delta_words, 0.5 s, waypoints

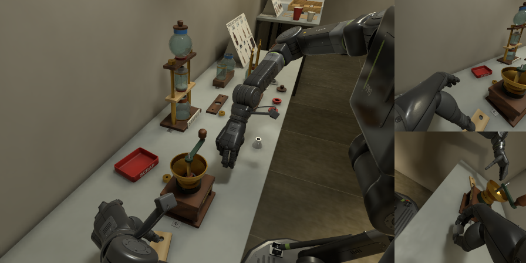R 130 576 636, 1 100 0, -50 0 -86, 20, tips 16 29 124, 23 63 125, 6 65 125, -10 43 56, -22 41 51. L -123 487 339, 20 83 53, 80 17 -57, 96, tips 15 12 123, 21 -106 124, 4 -106 125, -13 -107 122, -28 -104 102. Base. Camera 650, 1 58 81, 100 -2 0

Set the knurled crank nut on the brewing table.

R right 1 down 55 away 6 cw 5 close 15t502516495i499491497m500492497r500500500l501499501 L right 0 B500500500
